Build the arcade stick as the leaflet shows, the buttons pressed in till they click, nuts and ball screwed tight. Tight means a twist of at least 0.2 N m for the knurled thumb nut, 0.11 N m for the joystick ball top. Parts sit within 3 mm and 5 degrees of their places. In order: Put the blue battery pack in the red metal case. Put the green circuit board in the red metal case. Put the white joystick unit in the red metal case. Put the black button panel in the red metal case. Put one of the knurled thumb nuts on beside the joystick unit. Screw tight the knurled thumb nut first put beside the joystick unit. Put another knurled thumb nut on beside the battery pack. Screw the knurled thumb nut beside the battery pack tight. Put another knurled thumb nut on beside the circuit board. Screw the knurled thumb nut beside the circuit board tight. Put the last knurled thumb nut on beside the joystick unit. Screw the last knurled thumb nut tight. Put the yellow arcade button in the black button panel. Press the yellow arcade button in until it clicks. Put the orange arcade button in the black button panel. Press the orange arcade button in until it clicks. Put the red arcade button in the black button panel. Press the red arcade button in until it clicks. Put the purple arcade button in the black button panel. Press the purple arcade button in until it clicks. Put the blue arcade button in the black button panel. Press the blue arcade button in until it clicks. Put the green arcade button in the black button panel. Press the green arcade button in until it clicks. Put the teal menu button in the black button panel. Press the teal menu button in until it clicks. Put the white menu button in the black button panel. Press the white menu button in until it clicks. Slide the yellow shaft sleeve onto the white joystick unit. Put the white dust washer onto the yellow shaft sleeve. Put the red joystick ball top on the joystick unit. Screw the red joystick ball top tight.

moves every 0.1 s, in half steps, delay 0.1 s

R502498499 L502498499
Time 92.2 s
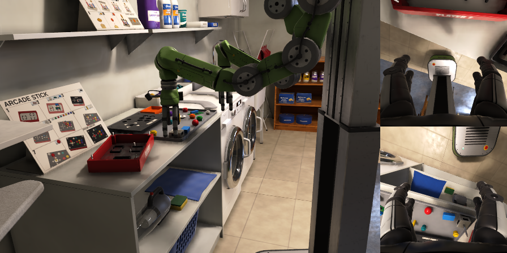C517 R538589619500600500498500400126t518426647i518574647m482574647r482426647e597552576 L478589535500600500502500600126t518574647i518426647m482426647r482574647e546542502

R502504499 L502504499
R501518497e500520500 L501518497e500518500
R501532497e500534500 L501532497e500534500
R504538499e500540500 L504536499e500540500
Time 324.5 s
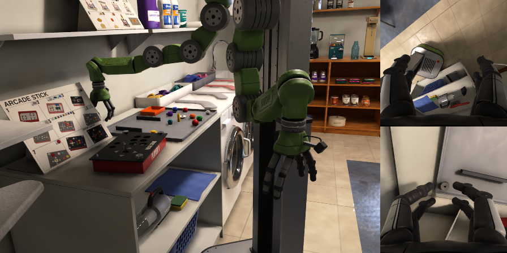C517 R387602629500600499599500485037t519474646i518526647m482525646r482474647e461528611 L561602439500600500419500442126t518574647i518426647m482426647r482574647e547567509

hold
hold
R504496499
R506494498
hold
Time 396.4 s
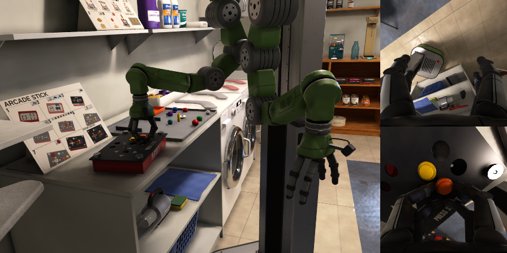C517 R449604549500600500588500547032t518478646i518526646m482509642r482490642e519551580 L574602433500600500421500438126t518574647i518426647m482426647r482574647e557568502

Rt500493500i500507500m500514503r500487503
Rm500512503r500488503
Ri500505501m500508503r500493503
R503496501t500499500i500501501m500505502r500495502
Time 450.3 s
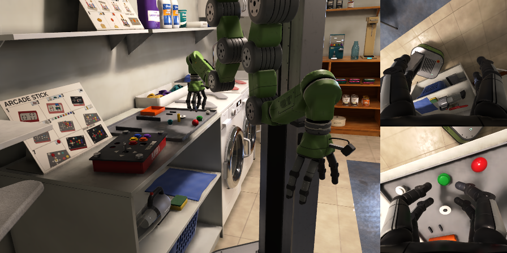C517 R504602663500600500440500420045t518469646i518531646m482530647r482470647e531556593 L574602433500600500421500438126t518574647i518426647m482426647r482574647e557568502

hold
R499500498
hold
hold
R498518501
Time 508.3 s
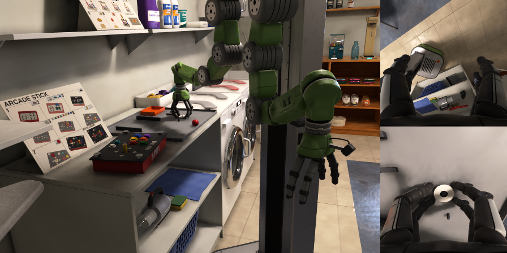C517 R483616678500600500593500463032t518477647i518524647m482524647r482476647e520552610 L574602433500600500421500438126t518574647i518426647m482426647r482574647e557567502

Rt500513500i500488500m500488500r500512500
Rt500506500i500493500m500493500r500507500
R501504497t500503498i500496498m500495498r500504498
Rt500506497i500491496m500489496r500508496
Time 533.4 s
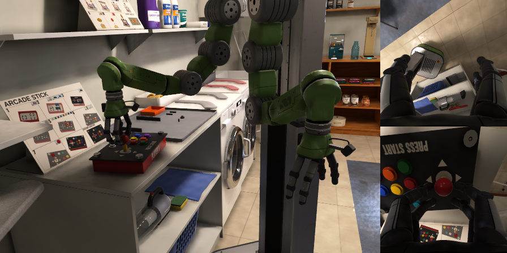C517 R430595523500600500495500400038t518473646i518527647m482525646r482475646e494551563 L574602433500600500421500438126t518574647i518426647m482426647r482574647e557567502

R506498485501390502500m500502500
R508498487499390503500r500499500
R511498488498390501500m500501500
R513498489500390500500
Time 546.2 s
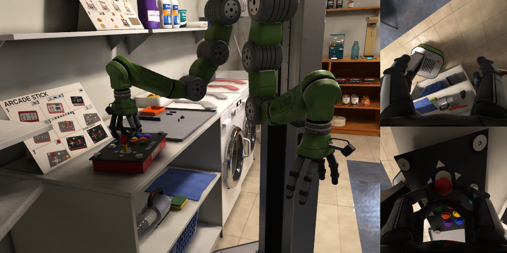C517 R437594527500600500409500541028t518479647i518522647m482507642r482493642e499558565 L574602433500600500421500438126t518574647i518426647m482426647r482574647e557567502

R501498502500492500500t500503499i500495499m500499500r500501500
R499498503500480500500t500499500i500501500m500501500r500499500
R497498503498464501500t500499500i500501500
R491500505498434501500t500499500i500502500m500502500r500498500
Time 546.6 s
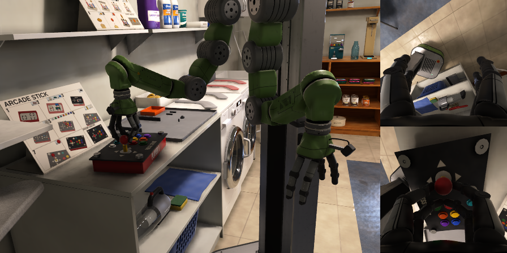C517 R436594527499600500402500520032t518476647i518524647m482508642r482492642e498558565 L574602433500600500421500438126t518574647i518426647m482426647r482574647e557567502

R487500505500406500500t500498500i500502500m500503500r500497500
R485500501500392500500t500495500i500505500m500509502r500491502
R486498496500390500500m500513503r500486503
R487498494501392502500t500499500i500501500m500513504r500487504
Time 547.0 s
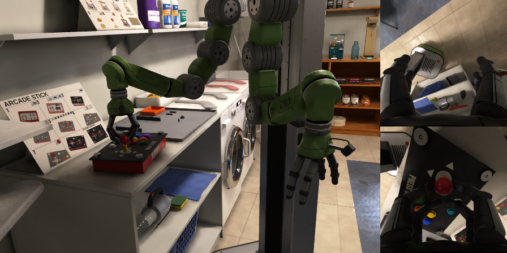C517 R433594527500600500412500452040t518472647i518528647m482516643r482484644e496555565 L574602433500600500421500438126t518574647i518426647m482426647r482574647e557567502

R488498489501390502500m500510503r500490503
R492498488500390500500m500506502
R495498487500390500500r500497501
R499500485500392500500i500499499m500502500r500498500
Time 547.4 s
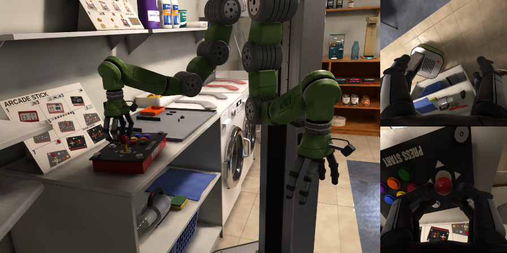C517 R431594524500600500476500403039t518473647i518527647m482525647r482475647e494553563 L574602433500600500421500438126t518574647i518426647m482426647r482574647e557567502

R501498485500392500500
R505498483500390500500
R510498486499390503500
R513498489498392501500
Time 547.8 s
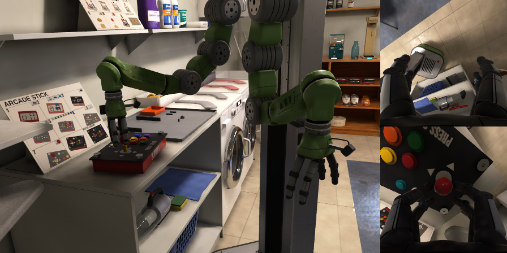C517 R431594520500600500555500416038t518473647i518526646m482527646r482474646e494551561 L574602433500600500421500438126t518574647i518426647m482426647r482574647e557567502

R514498491500390500500
R516500492500390500500
R518498496501392502500
R519500500501390502500
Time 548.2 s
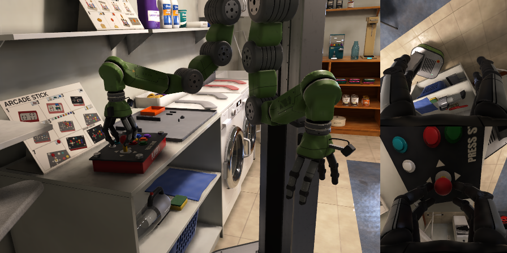C517 R435594518499600500600501494038t518473647i518527646m482527646r482473646e496549561 L574602433500600500421500438126t518574647i518426647m482426647r482574647e557567502

R518498504500390500500
R517498507500390500500
R516498509500392500500
R515500514500392500500
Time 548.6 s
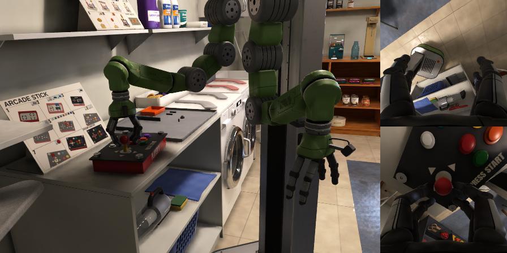C517 R438594519500600500579500561038t518473647i518527646m482527646r482473646e500548563 L574602433500600500421500438126t518574647i518426647m482426647r482574647e557567502

R512500515500390500500
R508500518500390500500
R505498520500394500500
R503498516500412500500
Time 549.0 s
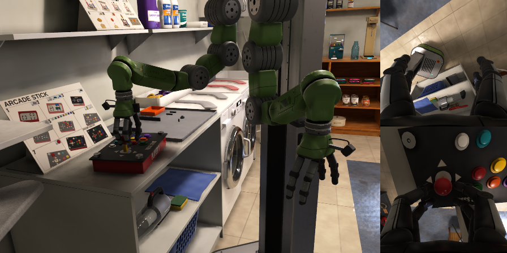C517 R440594523500600500509500600038t518473647i518527646m482527646r482473646e502546566 L574602433500600500421500438126t518574647i518426647m482426647r482574647e557567502

R502498512500434500500
R501500508500464500500
hold
hold
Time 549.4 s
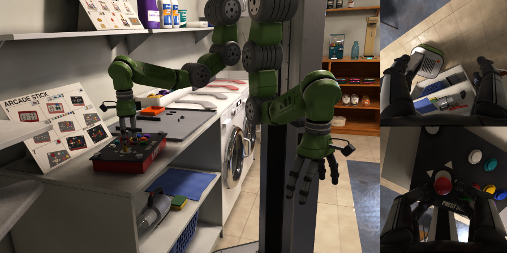C517 R440595524500600500478500598038t518473647i518527646m482527646r482473646e503545566 L574602433500600500421500438126t518574647i518426647m482426647r482574647e557567502

hold
R502496499t500506499i500495500m500495500r500505500
R500496500500506500500i500490500m500490500r500510500
R500498500500516500500t500506500i500494500m500496500r500505500
R501498497500532500500t501500500i500501500m500495500r500505500
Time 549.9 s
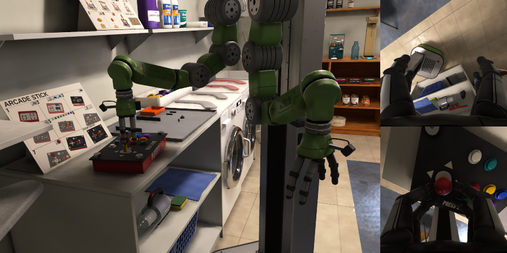C517 R439594524500600500484500599030t518476647i518522647m482520646r482480646e502545566 L574602433500600500421500438126t518574647i518426647m482426647r482574647e557567502

R501500491500564500500t501503499i500496499m500497499r500503499e498498494
R500500487500594500500t500507497i500488496m500491497r500509497
R497498486500608500500t500512496i500482494m500486495r500514495
R493498486500610500500t500512496i500482494m500487495r500513495
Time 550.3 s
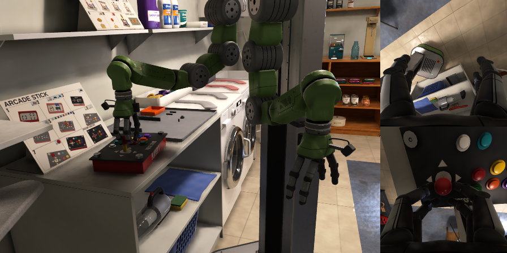C517 R439594521500600500545500589029t518477646i518522646m482512644r482489644e501546564 L574602433500600500421500438126t518574647i518426647m482426647r482574647e557567502

R489498487500612500500t500513496i500482494
R489498491498610501500m500496499
R488498496499610503500r500503499
R485498499500610500500
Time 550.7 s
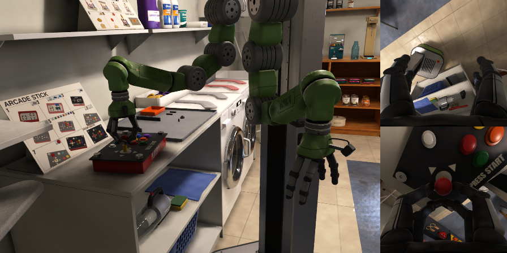C517 R436594518500600500596500527028t518478646i518522646m482507642r482494642e498548562 L574602433500600500421500438126t518574647i518426647m482426647r482574647e557567502

R484498501500610500500
R484498503500612500500
R486498507500610500500
R488498513500610500500
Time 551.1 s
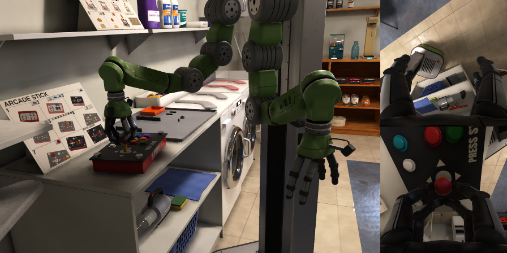C517 R432594519500600500585500447028t518478646i518522646m482506642r482493642e495549561 L574602433500600500421500438126t518574647i518426647m482426647r482574647e557567502

R489498517500610500500
R491498518498610501500
R496498518500610500500
R500500519500610500500
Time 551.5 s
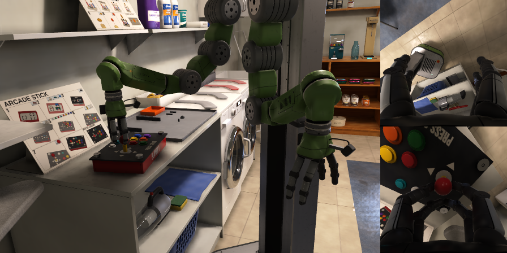C517 R430594522500600500508500400028t518478646i518522646m482506642r482493642e494551562 L574602433500600500421500438126t518574647i518426647m482426647r482574647e557567502

R502500518500610500500
R507498519500612500500
R510498518500612500500
R513500514500610500500
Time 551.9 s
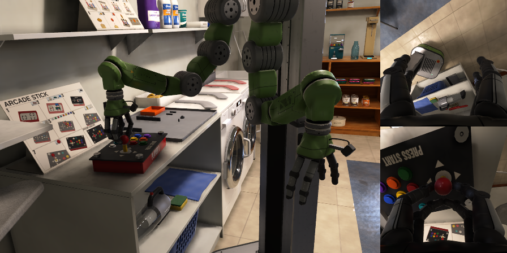C517 R431594526500600500439500421028t518478646i518522646m482506642r482493642e495554564 L574602433500600500421500438126t518574647i518426647m482426647r482574647e557567502

R515498512500610500500
R516498509500610500500
R517498507500610500500
R518498502500608500500
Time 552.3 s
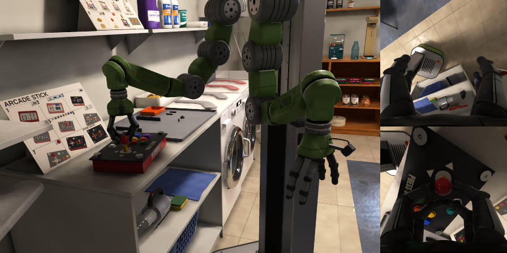C517 R434594527499600500400499491028t518478646i518522646m482506642r482493642e497556565 L574602433500600500421500438126t518574647i518426647m482426647r482574647e557567502

R515500499498588501500
R512500498498566501500
R506498500499536498500
hold
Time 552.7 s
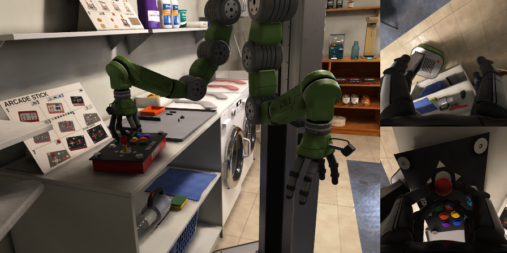C517 R437595527500600500409500541028t518478646i518522646m482506642r482493642e499558565 L574602433500600500421500438126t518574647i518426647m482426647r482574647e557567502

R501498502500502500500
hold
hold
R503498501500496500500t500509497i501486496m500498499r500503499
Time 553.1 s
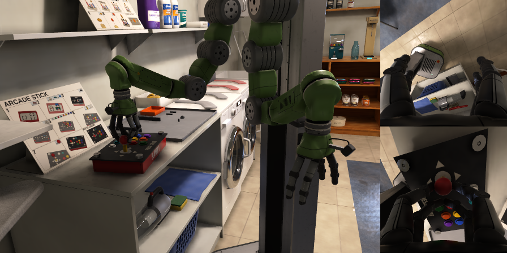C517 R437594527500600500409500542028t518478646i518522646m482506642r482493642e499558565 L574602433500600500421500438126t518574647i518426647m482426647r482574647e557567502

R501498502500492500500t500503499i500495499m500499500r500501500
R499498503500480500500t500499500i500501500m500501500r500499500
R495498504500464500500t500499500i500501500m500501500r500499500
R491500505500434500500t500499500i500502500m500502500r500498500
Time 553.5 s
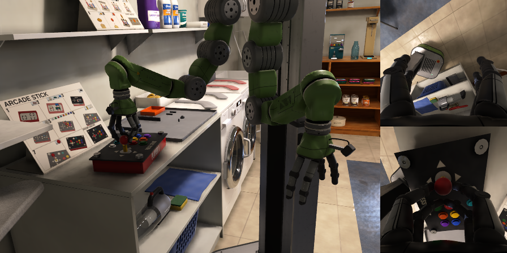C517 R436594527500600500404500527032t518476647i518523647m482507643r482492643e498557565 L574602433500600500421500438126t518574647i518426647m482426647r482574647e557567502

R487498505498404501500t500498500i500502500m500503500r500497500
R485498501500390500500t500495500i500505500m500508501r500492501
R486498496501388502500t500495500i500504500m500514503r500486503
R487500492500390500500t500498500i500501500m500514503r500486503
